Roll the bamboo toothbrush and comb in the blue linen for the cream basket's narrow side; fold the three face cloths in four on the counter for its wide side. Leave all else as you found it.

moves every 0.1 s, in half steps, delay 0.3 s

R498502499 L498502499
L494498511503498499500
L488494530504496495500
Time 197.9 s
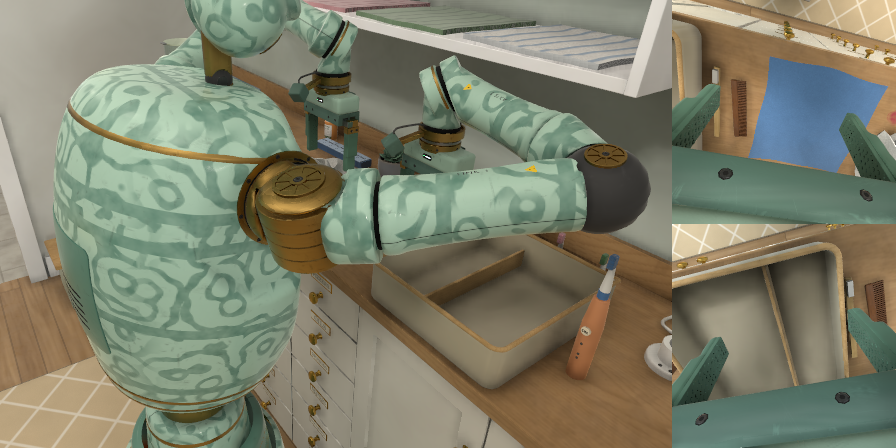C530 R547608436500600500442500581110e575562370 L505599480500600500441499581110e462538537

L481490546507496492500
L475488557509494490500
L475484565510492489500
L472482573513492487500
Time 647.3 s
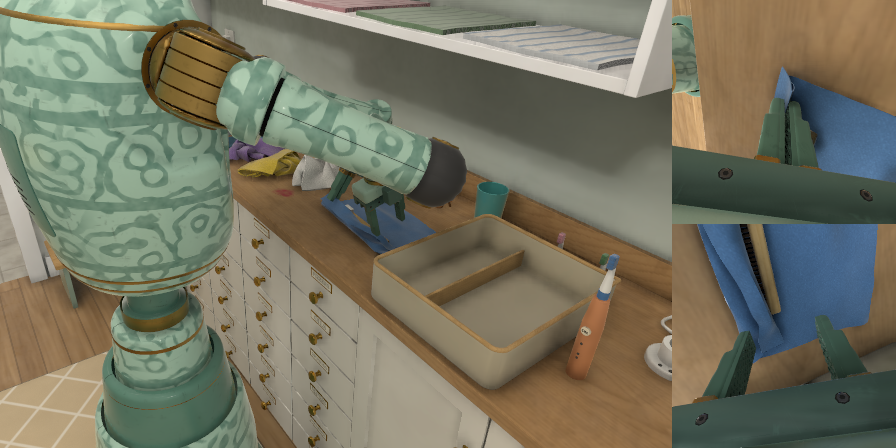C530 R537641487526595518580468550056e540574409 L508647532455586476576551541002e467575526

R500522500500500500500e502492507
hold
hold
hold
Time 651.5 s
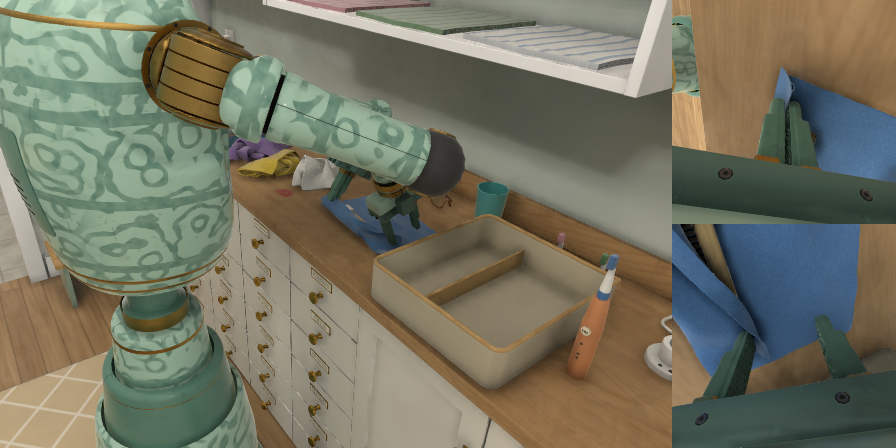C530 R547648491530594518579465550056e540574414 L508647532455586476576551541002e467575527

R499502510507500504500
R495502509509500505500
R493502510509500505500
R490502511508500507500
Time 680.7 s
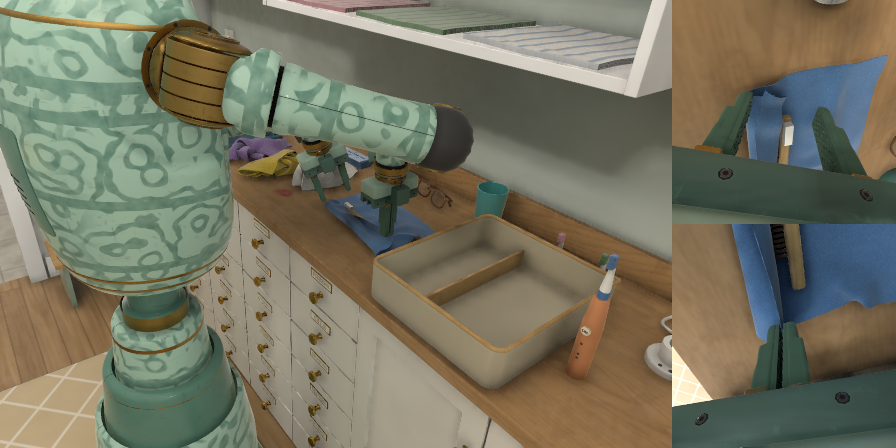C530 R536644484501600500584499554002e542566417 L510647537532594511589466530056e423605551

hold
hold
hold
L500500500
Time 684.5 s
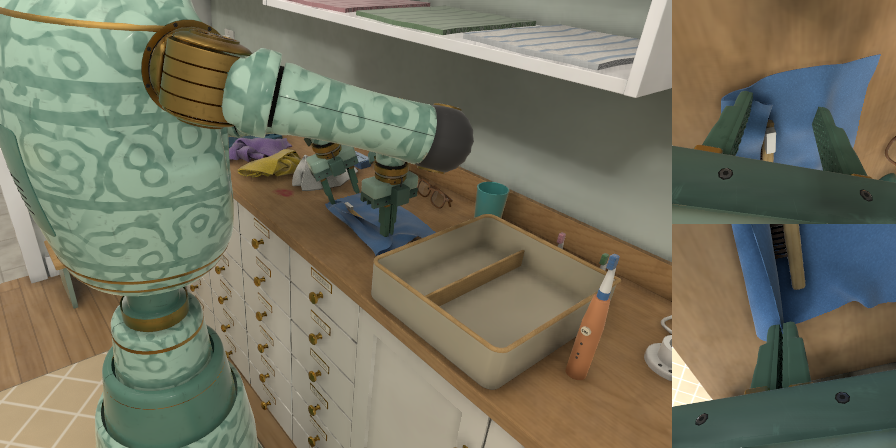C530 R536644484501600500584499554002e542566417 L516648539532594511589466530056e428603550

R505504504493500510500 L497484503
R507506504493500510500 L497484503499498504500
R509506505492500512500 L497486503495494509500
R509508505491500514500 L497490503494492513497
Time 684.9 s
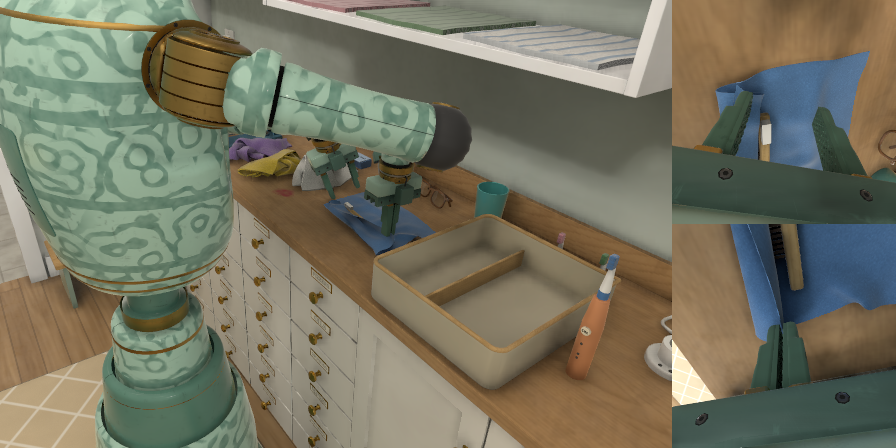C530 R537644485494600496585507553002e542566420 L515644539532594511589466530056e428602551

R509508505491500514500 L500492506493490517500
R509510505491500514500 L503492509492488518500
R509510505491500514500 L505492510493490517500
R509510505491500514500 L507496511493490517497
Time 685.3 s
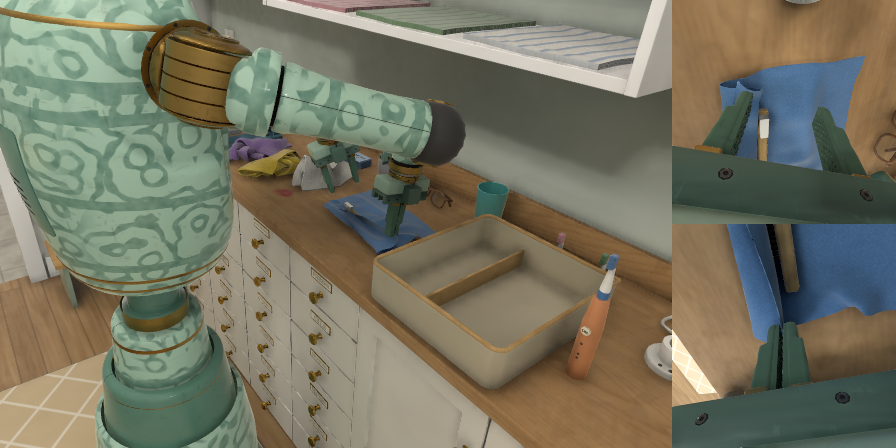C530 R539645486485598489583518552002e540567425 L515641540525596509590474535053e433600551

R508512507492500512500 L508498513493490517500
R506512506494500511500 L511498512493492515500
R507510504495500509500 L511498512494492511500
R506510502495500509500 L510498509497492510500
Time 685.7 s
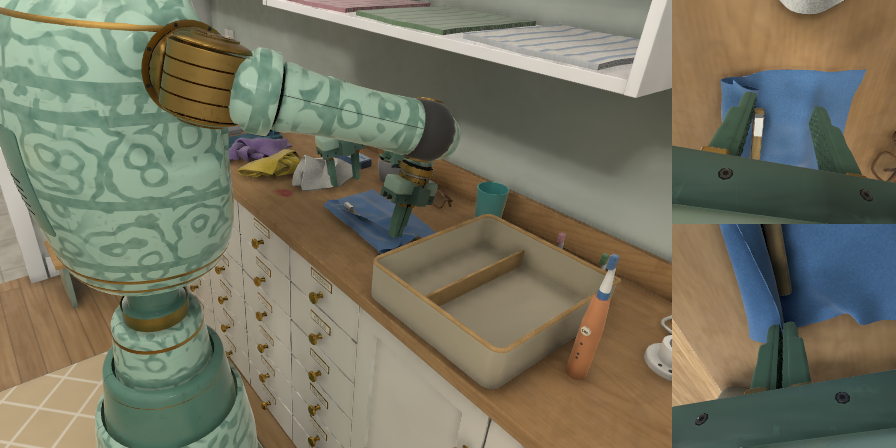C530 R541647487476596484581529551002e538568431 L516639542513599505589486543050e438597550

R505510504493500508500 L507500511497494510500
R503510503496500507500 L506502508498496508497
L504502506499498504497
hold
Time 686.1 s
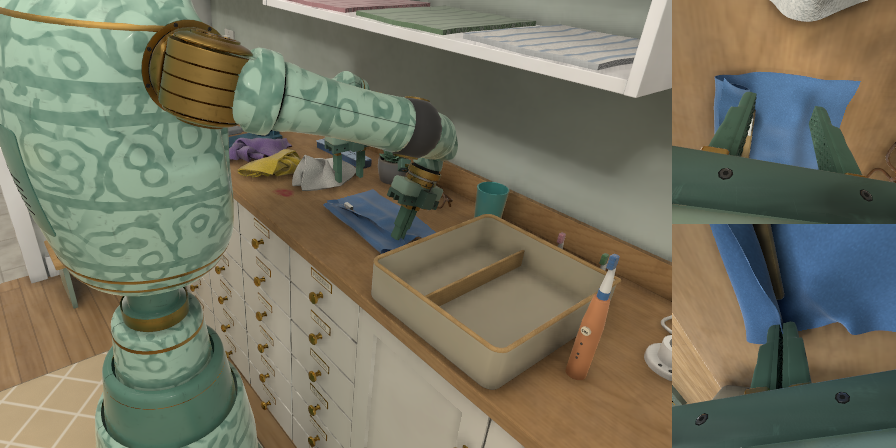C530 R543649488467592479578539549002e534570440 L518638545502600501587497549050e446591548

hold
hold
R502502501
hold
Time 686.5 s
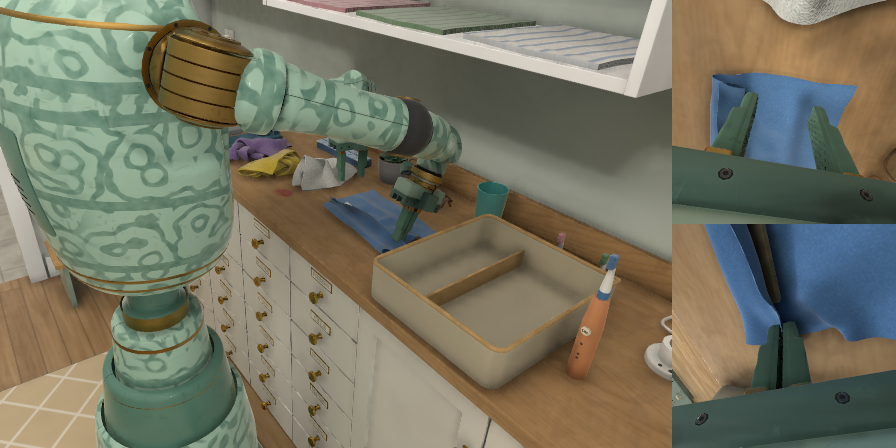C530 R543650488465591478577541548002e533571442 L519638546500600500587500550047e447590547

hold
hold
hold
L494502492504498493500
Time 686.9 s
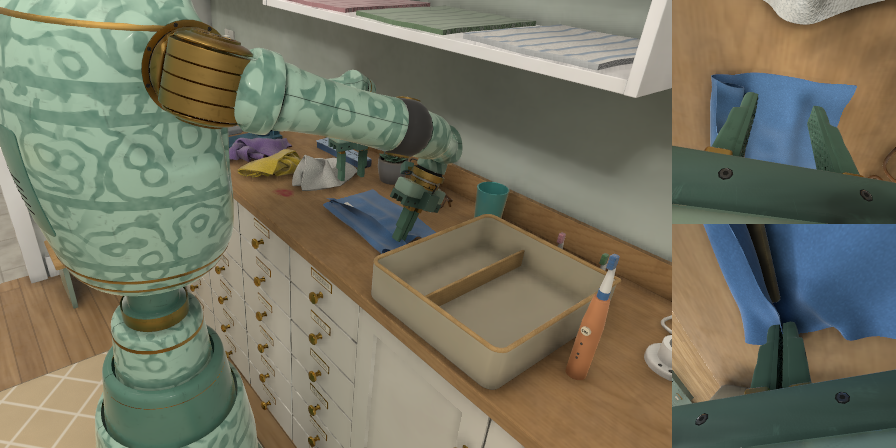C530 R543650488465591478577541548002e533571442 L519638546500600500587500550047e447590548

L487500481508498488500
L481500475510498482500
L481500473514496477497
L480500470516496476500
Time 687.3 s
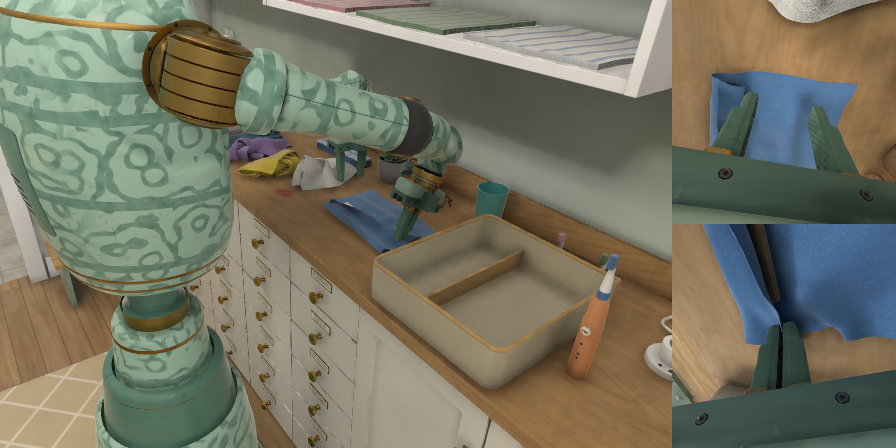C530 R543650489465591478577541548002e533571442 L518638544504600503586495551047e444593549

L481502469517498474500
L482506471511498478500e461530496
L485512476506498487500
L488522484504498493500
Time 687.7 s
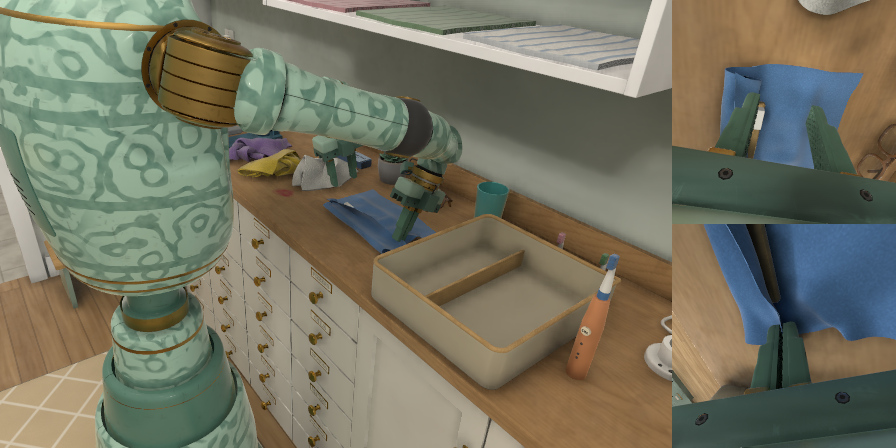C530 R543650488465591478577541548002e533571442 L514637538523596515582473551044e433600550

L491528489
L494520492
L497508497
hold
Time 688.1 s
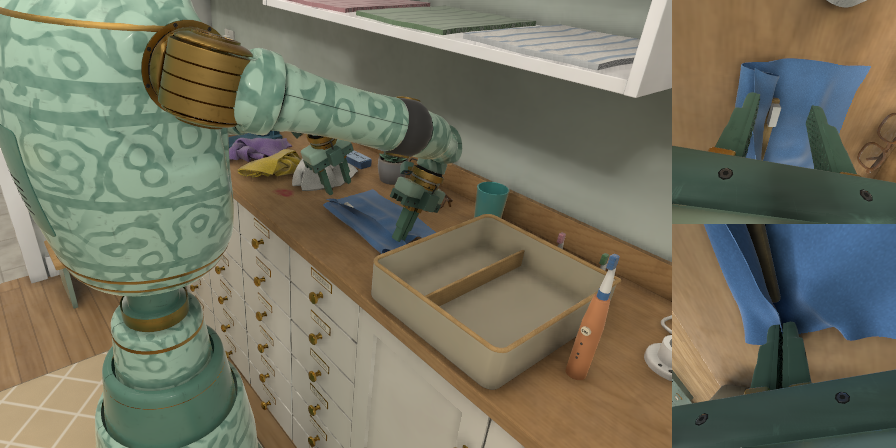C530 R543650489465591478577541548002e533571442 L511641534529594518579466551044e429604549

hold
L500506500
L502510501
L502514501
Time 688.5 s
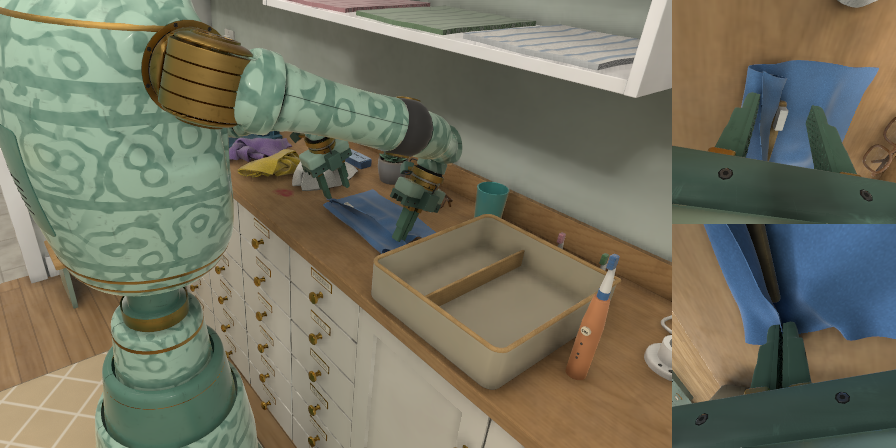C530 R543650489465591478577541548002e533571442 L511642533529594518579466551044e428604548

L502514501
L501516503
L501518503
L507514504
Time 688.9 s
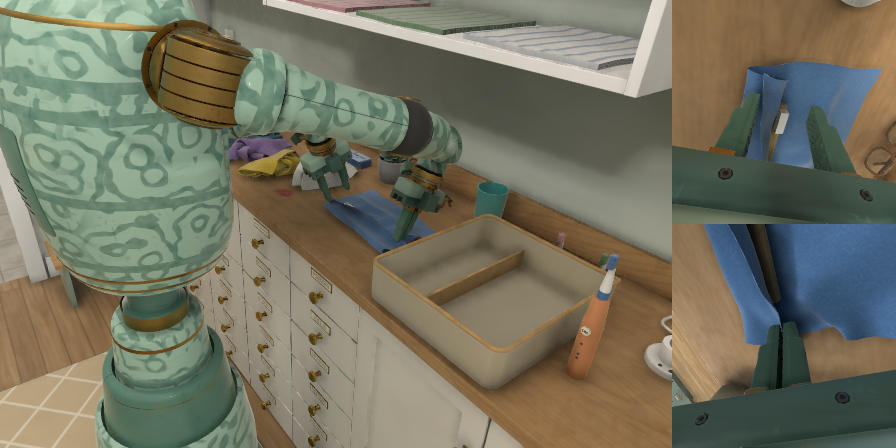C530 R543650489465591478577541548002e533571442 L511644534529594518579466551044e428605548

L511506506
L512502508
L512502508
L511502506
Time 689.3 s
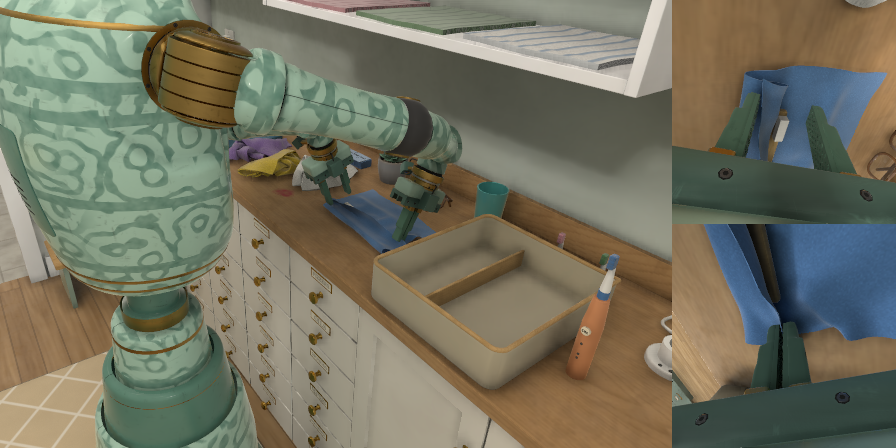C530 R543650489465591478577541548002e533571442 L513646535529594518579466551044e429605548

L507502504
L503502503
hold
hold
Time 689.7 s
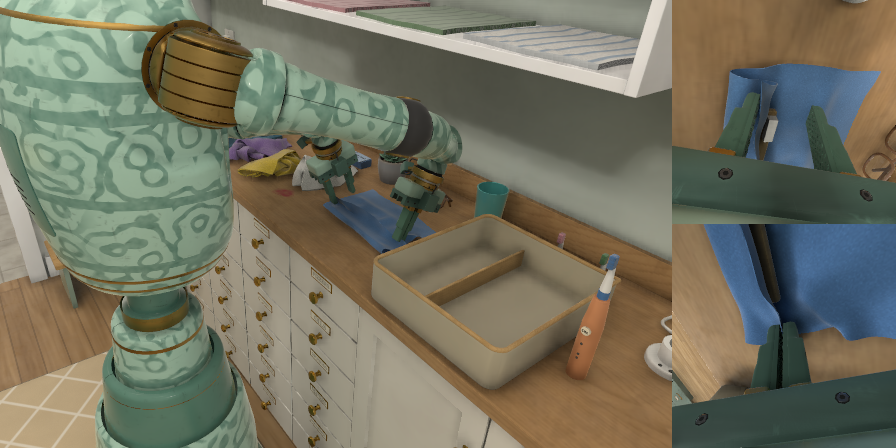C530 R543650489465591478577541548002e533571442 L515646536529594518579466551044e431604548

hold
hold
hold
hold
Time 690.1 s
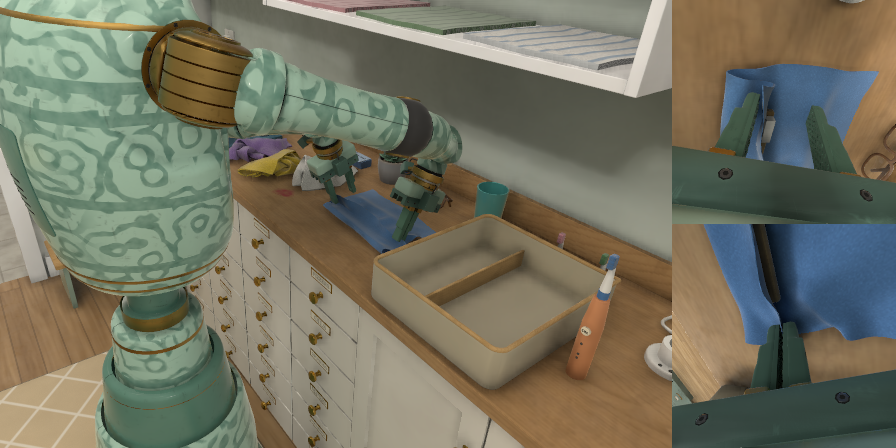C530 R543650488465591478577541548002e533571442 L515646536529594518579466551044e431604548

hold
hold
hold
hold
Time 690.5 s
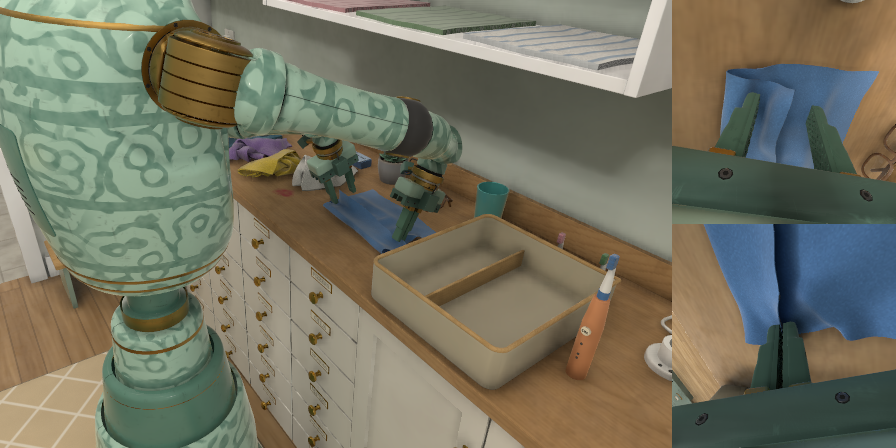C530 R543650489465591478577541548002e533571442 L515646536529594518579466551044e431604548

R502502501501500496510 L500494500
R503502503505500491514 L500486500
R507500504509500486500 L500480500
R508500507509500484506 L502480501499500502500
R512498508512500481500 L504482501498500506500
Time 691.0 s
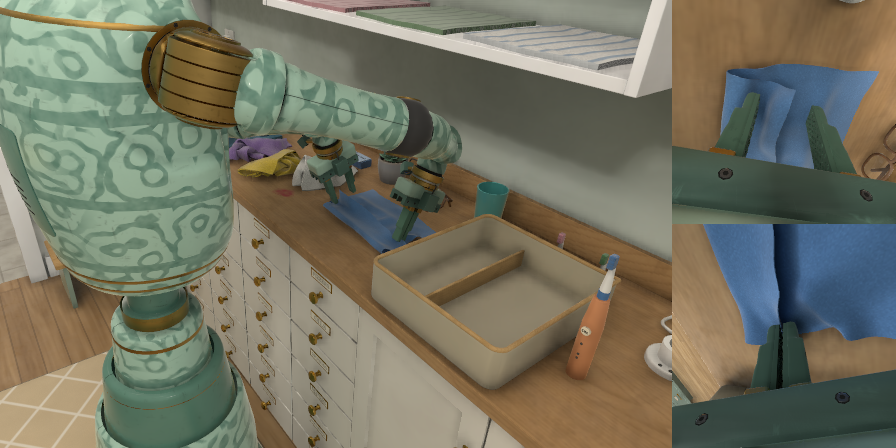C530 R544650489467592479578539549016e534570440 L515645536529594518579466551044e431603548

R517494512513500479507 L503486503494500511500
R519488512512500481500 L504490506489500515500
R518484514512500481508 L507494511488500519500
R517480514512500483500 L512494514487500521500
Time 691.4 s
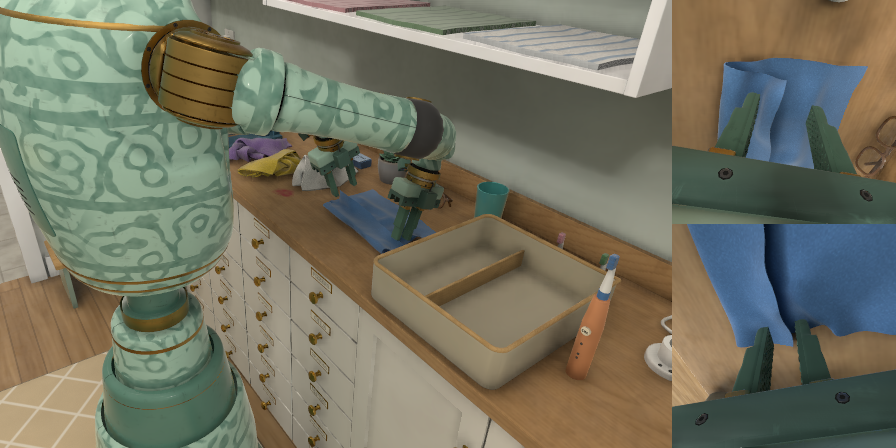C530 R546650490480597486582524552029e537568434 L515641537526595517580469551044e434601548

R515476511509500486505 L513494517488500519500
R514474509506500489500 L515496519488502517500
R510474507506500489504 L513498519491500516500
R507478504505500491500 L512500516492500512500
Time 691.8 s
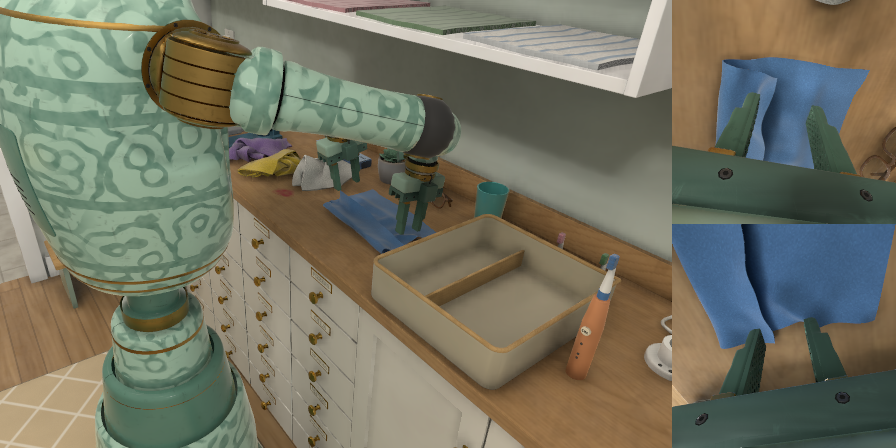C530 R550645493493600495584509553042e540565430 L517639539512599508583485553044e441596547

R505480504504500493500 L511500512493500508500
R503490503503500497500 L508502509496500505500
R500498500 L503502503
hold
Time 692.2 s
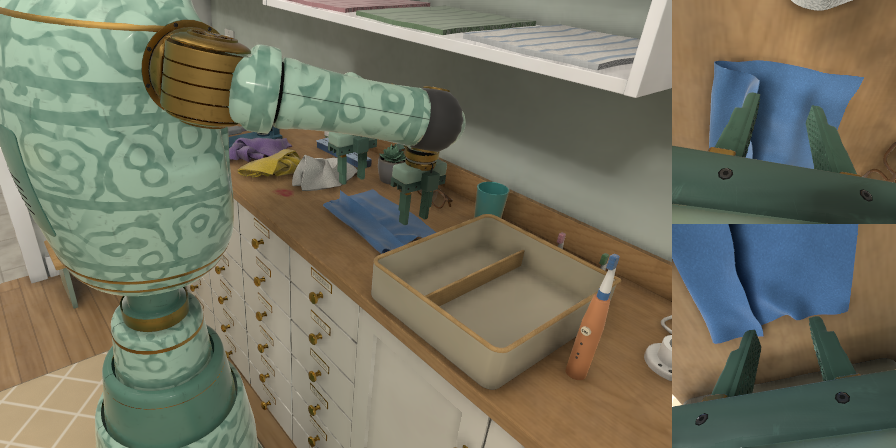C530 R552640495500600499585500553046e541562428 L520638543501600501585499553044e448590546

hold
hold
R499502502 L497502501 B500499500
R496502505 L497502503 B500498500
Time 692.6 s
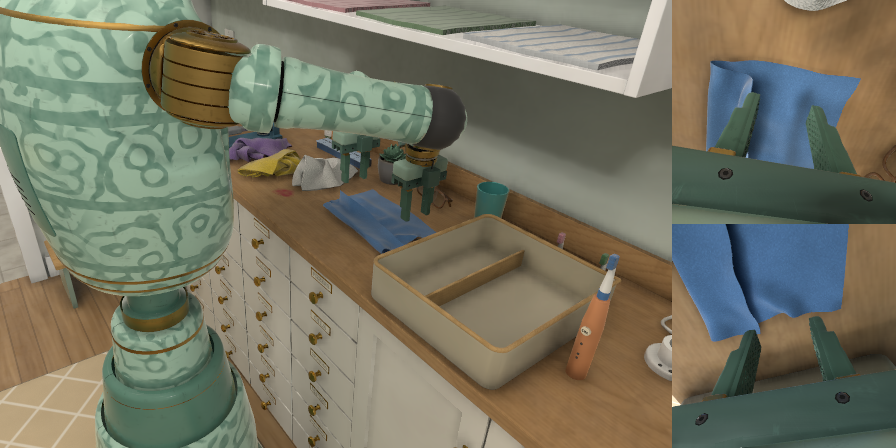C530 R552639495501600500585499553046e541562427 L521638544500600500585501553044e449590545

R494502506 L496502507 B500496500
R493502508 L493502508 B500494500
R493502510 L493502510 B500493500
R489502513 L491502514 B500492500
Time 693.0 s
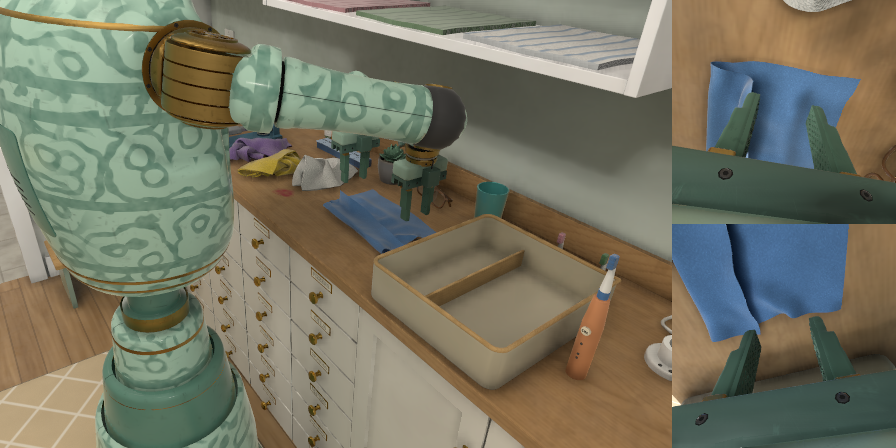C530 R552639495501600500585499553046e541562427 L521638544500600500584500553044e449590545

R486502517 L488502517 B500490500
R486502518 L486502518 B500489500
R486502518 L486502518 B500488500
R484502522 L484504522 B500487500
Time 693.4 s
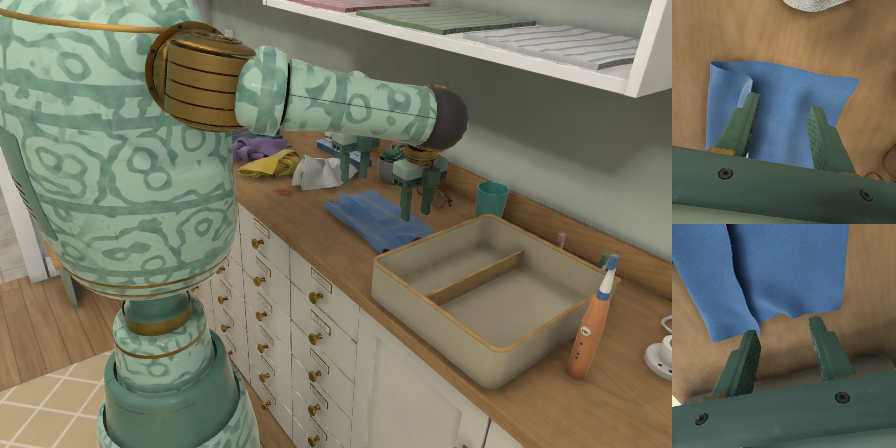C530 R552639495501600500585499553046e543562427 L521638544500600500584500554044e449590544

R482502524 L484504522 B500486500
R482502524 L482502524 B500485500
R481500525 L481502525 B500484500
R482500524 L481502525 B500484500
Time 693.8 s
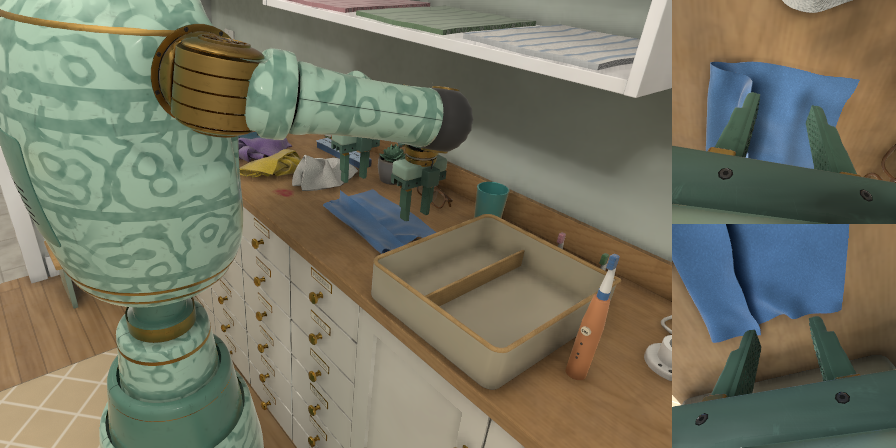C530 R552639495501600500585499553046e544563427 L521638544500600500585500553044e449591543

R481502525 L481502525 B500484500
R481502527 L481502527 B500484500
R481502527 L481502525 B500484500
R479502527 L481502527 B500483500
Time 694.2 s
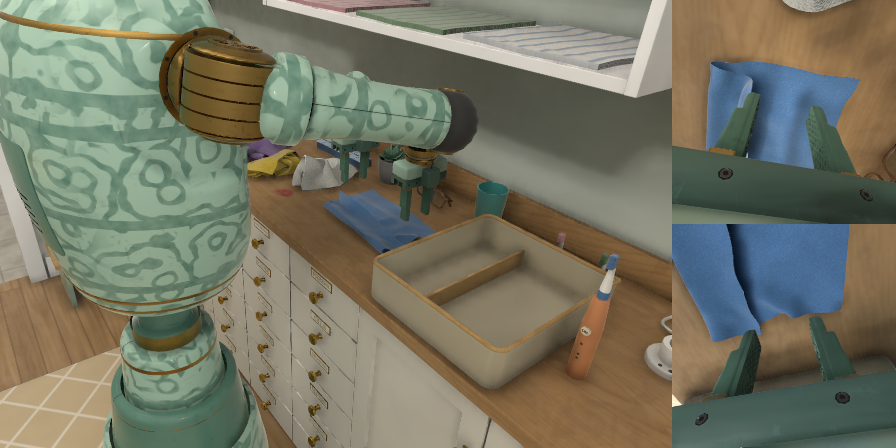C530 R552639495501600500585499553046e546563427 L521638544500600500585500553044e449592540

R482502524 L481502525 B500484500
R482502524 L484502524 B500485500
R482500524e488504519 L484502524 B500485500
R482500522 L484502522 B500486500
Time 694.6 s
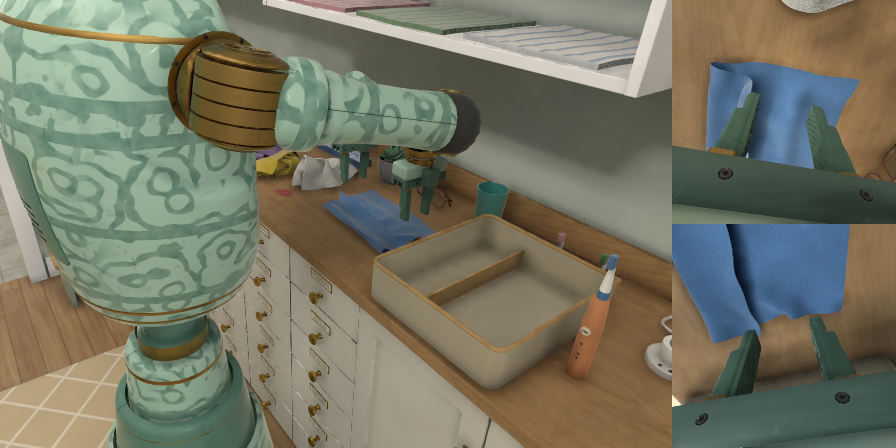C530 R552639495501600500585499553046e547563426 L521638544500600500585500553044e449592538

R485502520 L485502520 B500487500
R486502518 L486502518 B500488500
R486502518 L486502518 B500489500
R489502515 L489502515 B500491500
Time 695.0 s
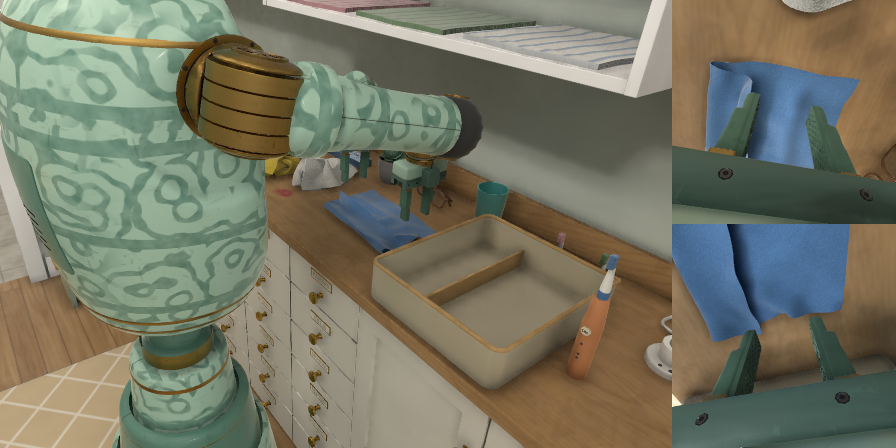C530 R552639495501600500585499553046e547565426 L521638544500600500585500553044e450591535

R490502511 L492502512 B500492500
R493502510 L493504510 B500494500
R493502508 L493504508 B500495500
B500497500
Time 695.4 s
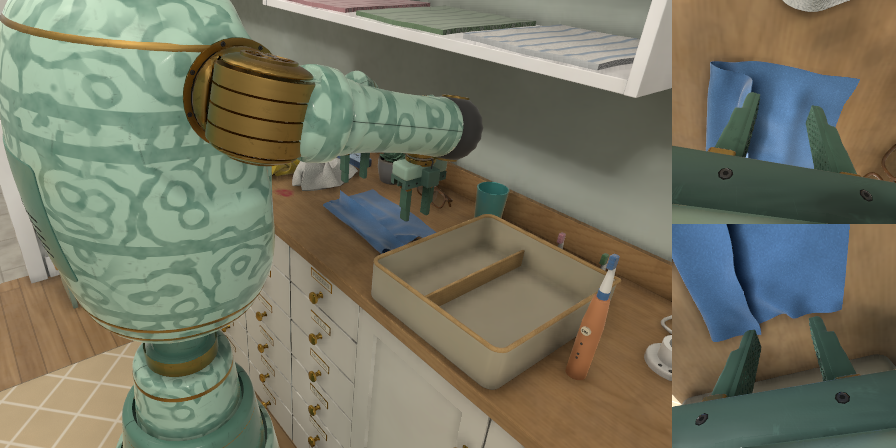C530 R552639495501600500585499553046e547565426 L521638544500600500585501553044e450591533

R497502501 L497502501
hold
L499502502
hold
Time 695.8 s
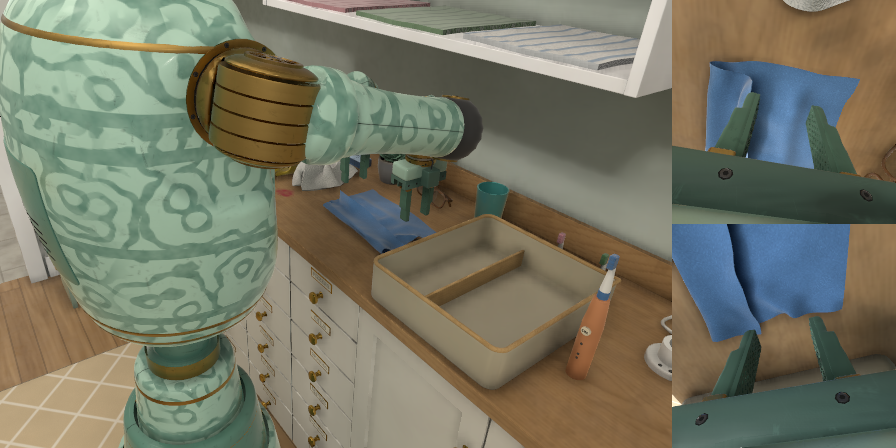C530 R552639495501600500585499553046e547565426 L521638544499600500585501553044e450591532

hold
hold
hold
hold
R500500500e507496498 L500500500e500502506
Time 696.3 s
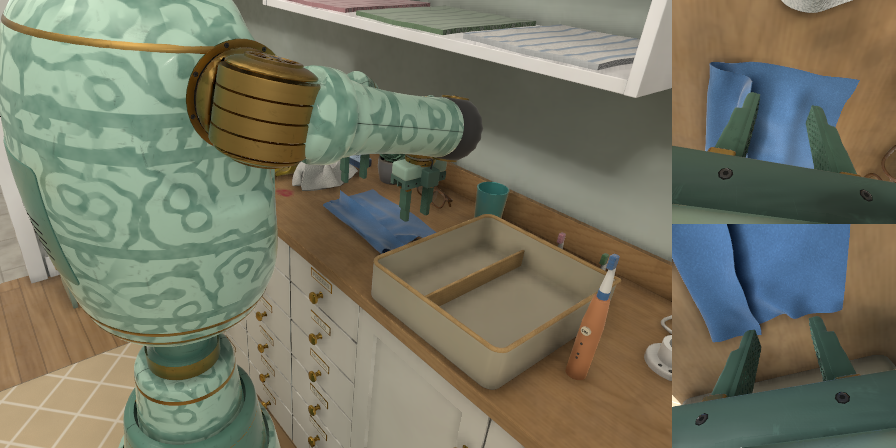C530 R552639495501600500585499553046e547565426 L521638544499600500585501553044e450591532

Re511500497 Le501506511
Re514502496 Le500512513
R500498500e518504495 Le501514515
Re520506496 L500500500e503516518
Re520508496 Le504518520
Re520510496 L500500500e503518522
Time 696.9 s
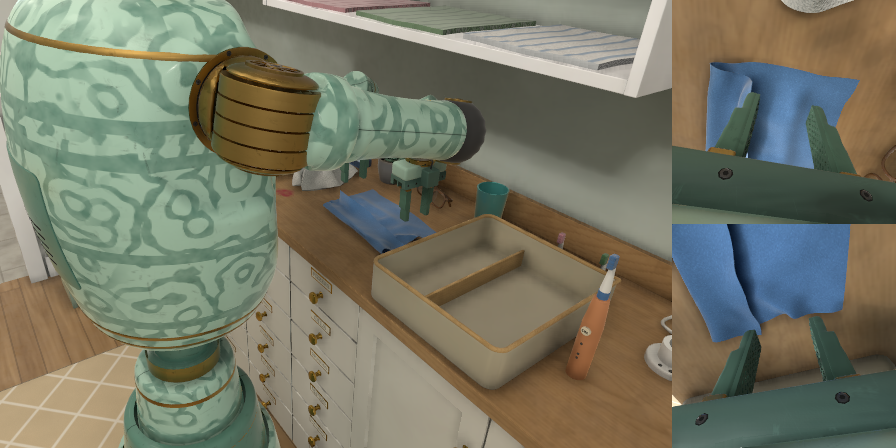C530 R552639495501600500585499553046e549566425 L521638544500600500585500553044e450593534

Re522510497 Le505516525
Re521512499 Le504516527
Re521512499 Le506514527
Re520512498 Le505512529
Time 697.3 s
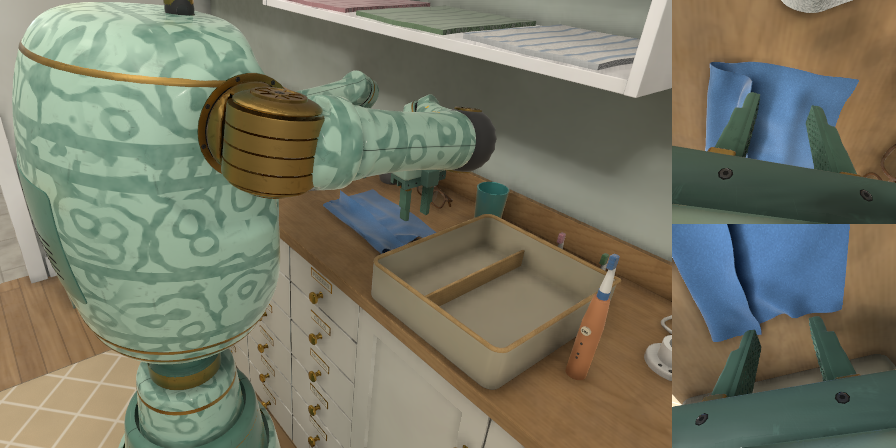C530 R552638495501600500585499553046e554570424 L521638544500600500585500553044e450599539

R498502499e517510499 Le506508527
Re515510499 Le505506525
Re513508500 L500502500e506504521
Re510506501 Le505502518
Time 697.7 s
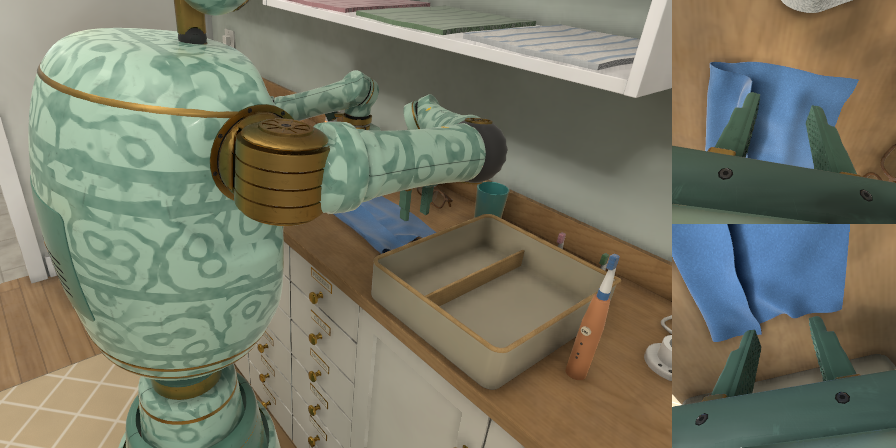C530 R552638495501600500585499553046e558574424 L521638544500600500585500553044e451603544

R498504499 L500504500
Re504500501 Le503498509
hold
hold
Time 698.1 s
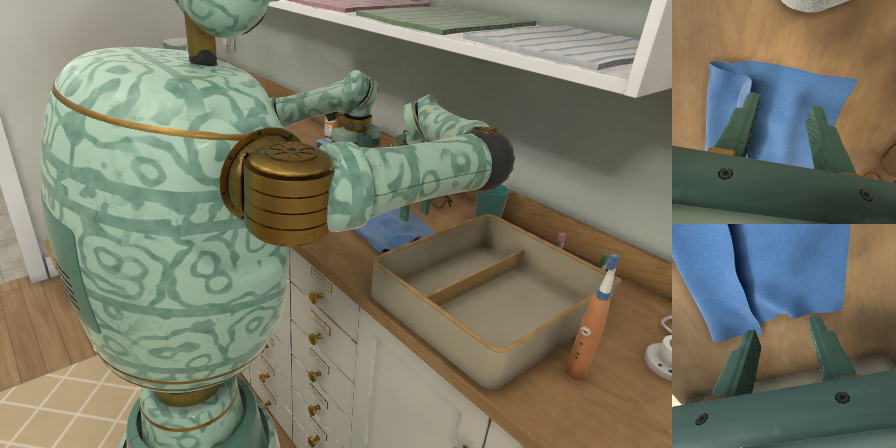C530 R552639495501600500585499553046e561576424 L521638544500600500584500553044e452605547

hold
hold
R510508509 L512508508500502500503
R522514522500502500500 L525514519500504500500
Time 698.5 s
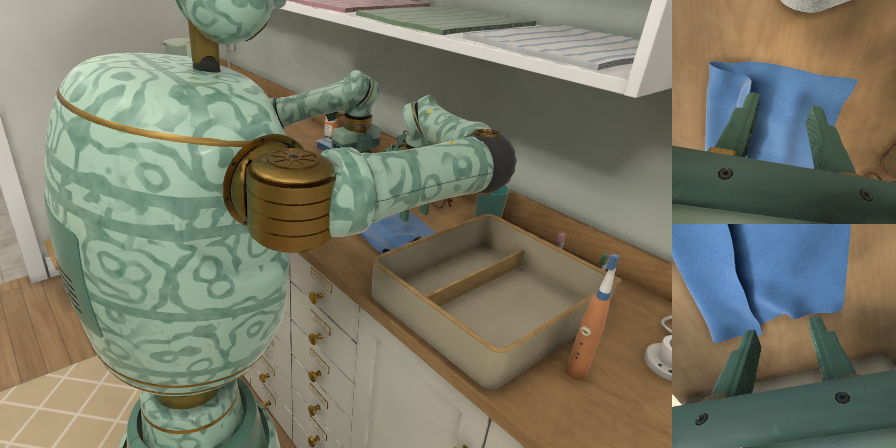C530 R552639495501600500585499553046e561577424 L521638544499600500584501553044e452606548

R528522530499506502500 L536522526500504500500
R528528530499506502500 L538528527501506498500
R524536524500504500500 L531536522501506498500
R520540517 L522540516
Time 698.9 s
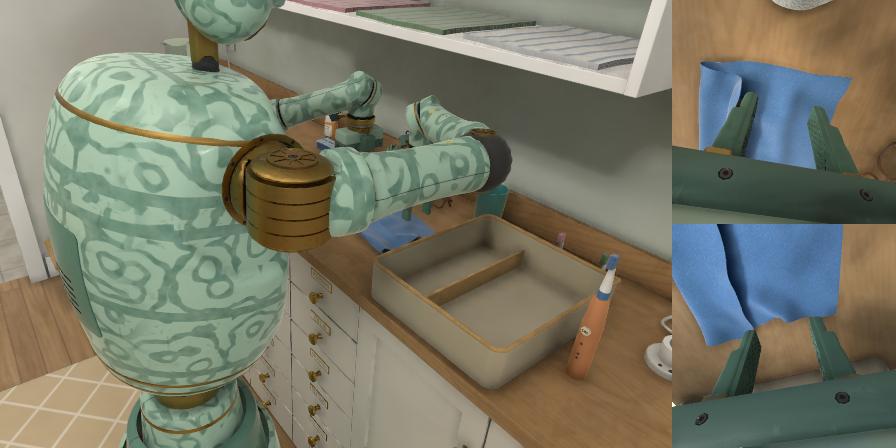C530 R555640499501600500585500552046e558578428 L525640547499600500585501552047e457607545

R513540511503502499500 L513542511
R508536507 L506538506
R503522503 L503522503
R500508500500500500500
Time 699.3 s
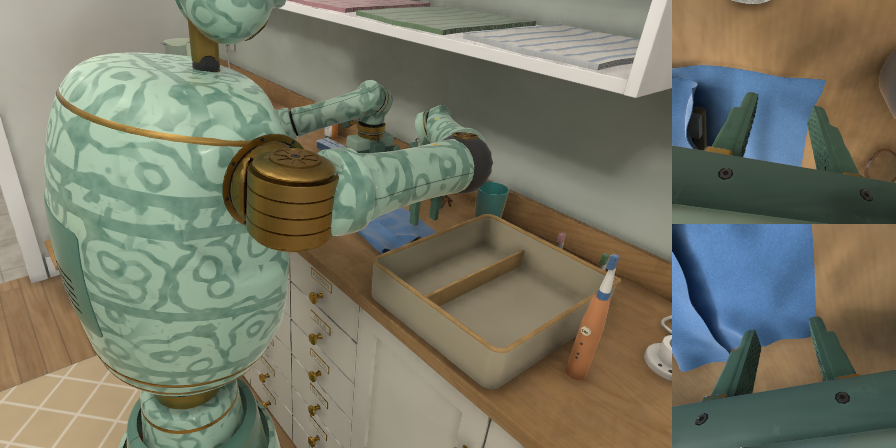C530 R560648503500600499587501550046e554583433 L531647552499600499587501549047e462610540

hold
hold
hold
R500504500 L501506498
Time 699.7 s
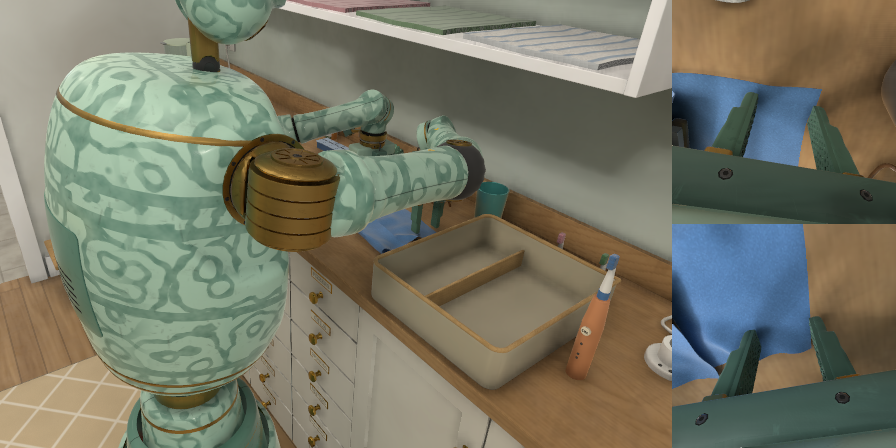C530 R561651504500600500587500549046e554584433 L531651552500600500587500549047e462611539

R500506500 L501508498
R498510499 L500508500500502500500
R498510499 L500508500
R498508499 L500508500
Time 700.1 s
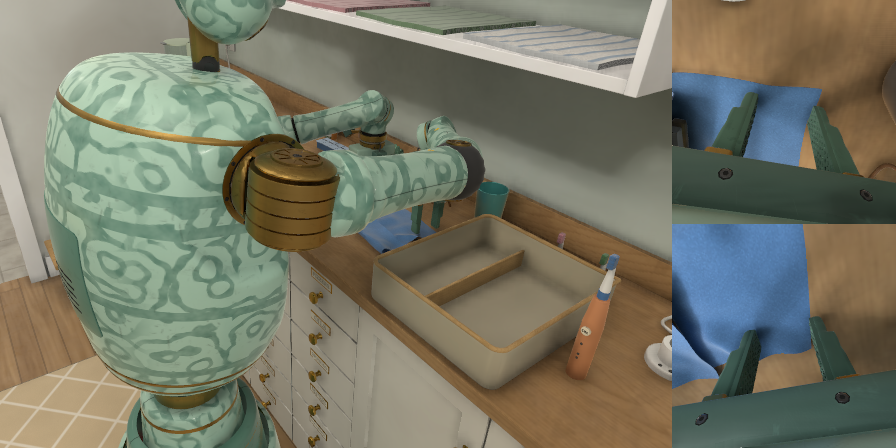C530 R561652504500600500587500549046e553585433 L532651552500600500587500549047e462612539

R501508498 L500508500
hold
hold
hold
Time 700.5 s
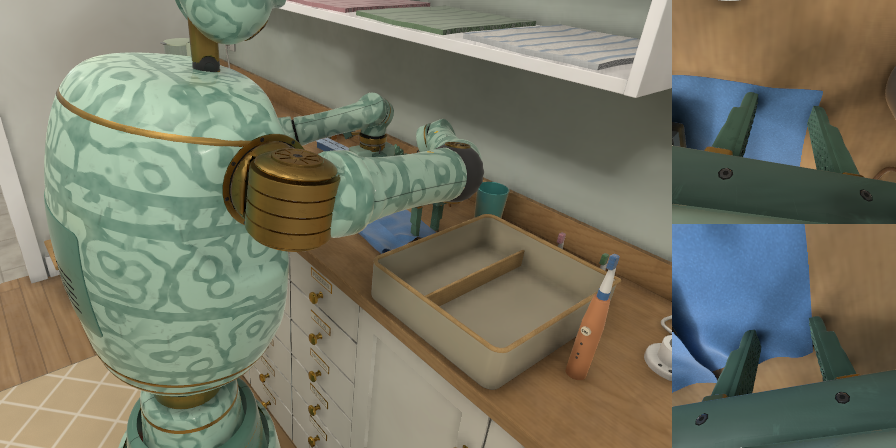C530 R561654504500600500587500549046e553586433 L532652552500600500587500549047e462612539

hold
R500506500 L500506500
R500508500 L500508500
R498510499
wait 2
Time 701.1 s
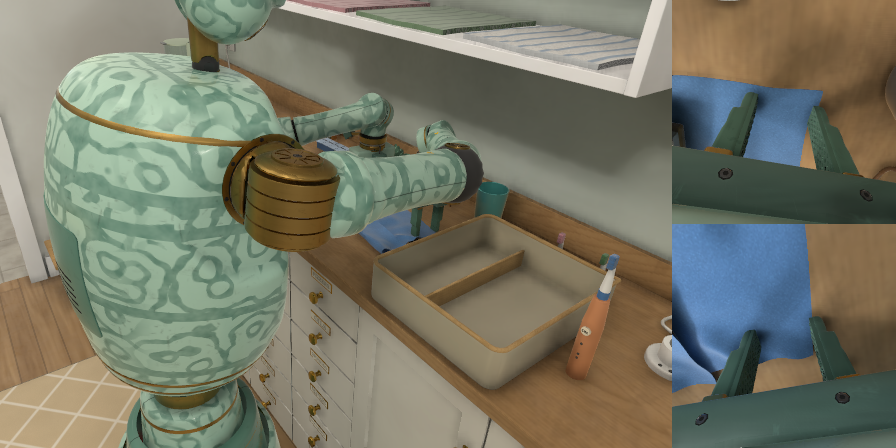C530 R561654504500600500587500549046e553586433 L532652552500600500587500549047e462612539

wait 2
R498508499500500500495 L500508500500500500495
L498508499
R498508499500500500495 L496508499
R496508499 L496508499500500500495
R496508499500500500495 L496508499
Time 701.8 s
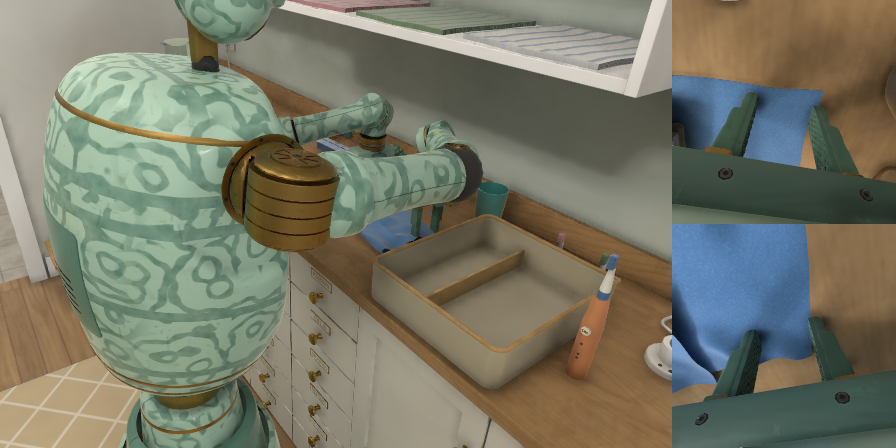C530 R561654504500600500587500549041e553586433 L532652552500600500587500549042e462612539

R495508496 L496508499497500501495
R497508497500500500495 L496508499
R496508499 L496508499500498500495
R496508499500500500495 L494510498
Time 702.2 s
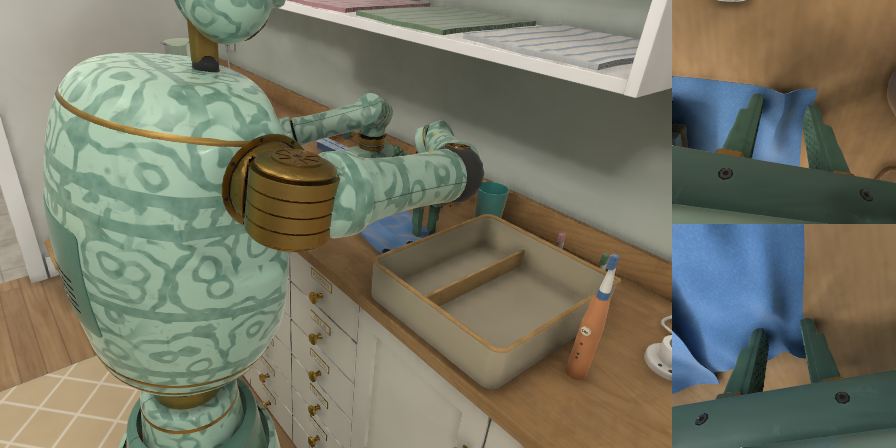C530 R560654504500600500587500549031e554586433 L531652552500600500587500549032e461613539

L494508498500500500495
R497508497500500500495
R495510496 L496510499499500502495
R497508497500500500495 L494510498
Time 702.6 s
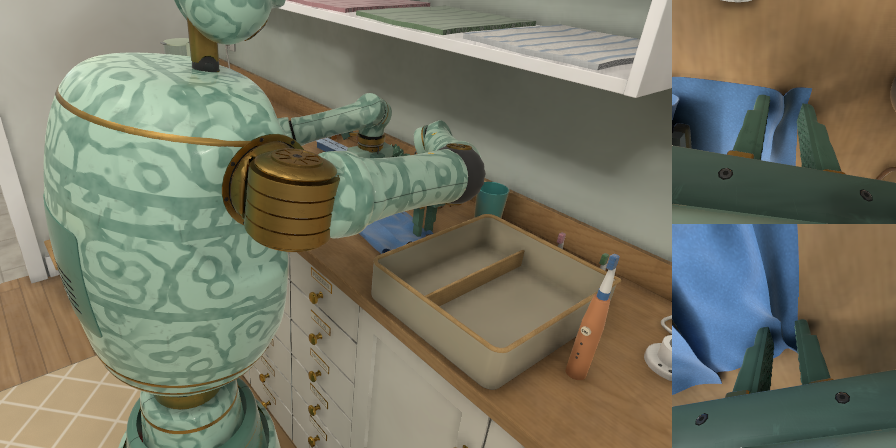C530 R559654503500600500587500549021e554586433 L531652552501600500587499549027e460613539

R495508496 L494508498500500500495
R496508499499500502497
R494508498 L496510499499500502496
R496510499500500500497 L496510499
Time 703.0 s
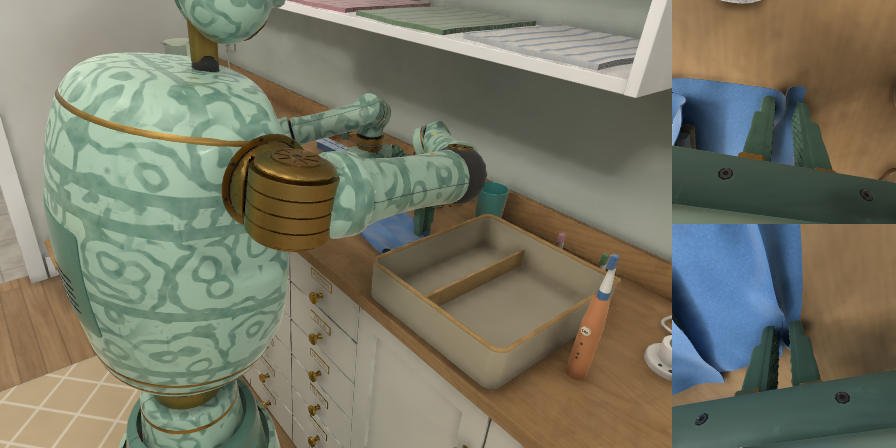C530 R559654503500600500587500549011e554586432 L530652551500600500587500549017e460613539

L498510499500500500497
L498508499
R500508500
R499508497500500500497
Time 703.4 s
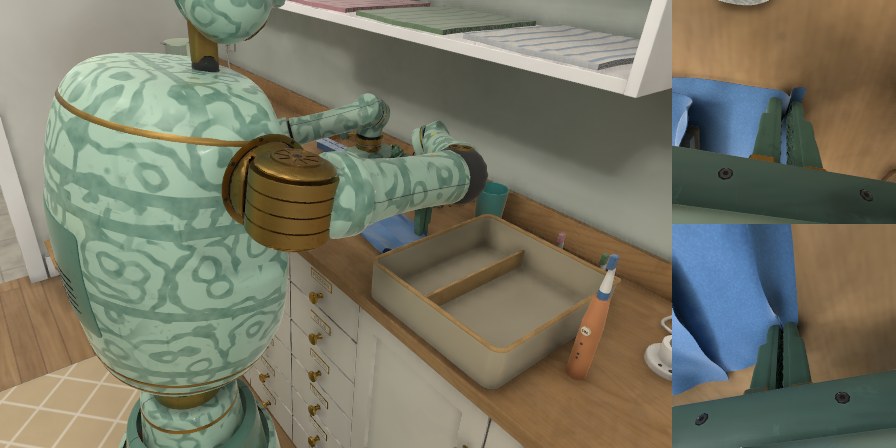C530 R558654503500600500587500549002e555586432 L529652551500600500587500549002e459613540

L498510499499500502497
R500508500
R500508500499500502504
L498510499498500499504
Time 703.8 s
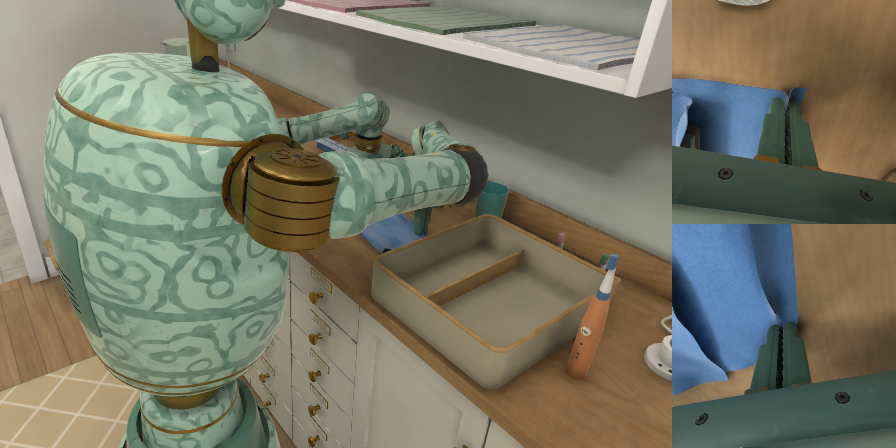C530 R558654502501600500587499549002e555586431 L529652551500600500587499549002e459613540

hold
hold
hold
hold
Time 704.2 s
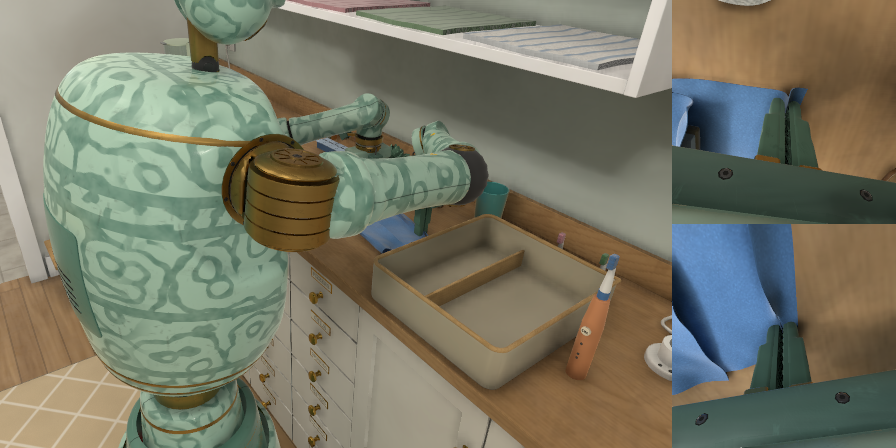C530 R558654503500600500587500549002e555586432 L529652551501600500587499549002e459613540

R497500497 L496502499
R495494496 L494494498499500502500
R493486496 L492488498
R492484493500502500500 L491484495
R490484493 L489484494
R488484492 L487484494
